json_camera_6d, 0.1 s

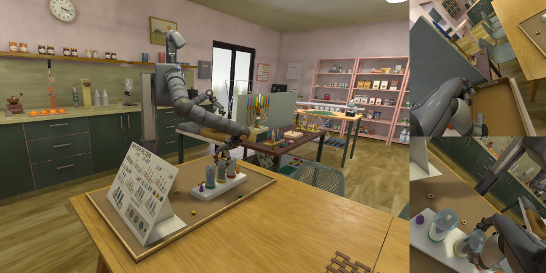R 93 150 1172, -3 96 27, -73 -21 65, 44, tips 15 17 124, 24 76 126, 6 77 125, -9 40 62, -21 40 56. L 125 -175 1931, -3 96 26, -92 -13 36, 28, tips 16 -17 107, 16 -77 108, 6 -44 74, -10 -40 66, -21 -39 59. Base. Camera 1361, 3 -96 -27
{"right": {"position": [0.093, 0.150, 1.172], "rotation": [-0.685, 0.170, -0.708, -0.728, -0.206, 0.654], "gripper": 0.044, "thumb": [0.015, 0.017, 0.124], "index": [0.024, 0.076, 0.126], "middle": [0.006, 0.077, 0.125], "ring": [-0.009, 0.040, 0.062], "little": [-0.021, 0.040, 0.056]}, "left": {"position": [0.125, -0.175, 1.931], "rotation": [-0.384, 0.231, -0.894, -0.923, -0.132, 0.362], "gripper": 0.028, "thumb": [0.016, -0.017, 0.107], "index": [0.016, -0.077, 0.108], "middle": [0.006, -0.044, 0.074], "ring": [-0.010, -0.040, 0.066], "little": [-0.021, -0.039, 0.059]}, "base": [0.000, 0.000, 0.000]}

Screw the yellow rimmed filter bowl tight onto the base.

{"right": {"position": [0.094, 0.150, 1.172], "rotation": [-0.705, 0.165, -0.689, -0.708, -0.211, 0.674], "gripper": 0.030, "thumb": [0.019, 0.054, 0.113], "index": [0.022, 0.056, 0.121], "middle": [0.006, 0.057, 0.119], "ring": [-0.009, 0.040, 0.059], "little": [-0.021, 0.040, 0.054]}, "left": {"position": [0.125, -0.175, 1.931], "rotation": [-0.384, 0.231, -0.894, -0.923, -0.133, 0.362], "gripper": 0.028, "thumb": [0.016, -0.017, 0.106], "index": [0.016, -0.076, 0.107], "middle": [0.006, -0.044, 0.074], "ring": [-0.010, -0.041, 0.066], "little": [-0.021, -0.039, 0.059]}, "base": [0.000, 0.000, 0.000]}
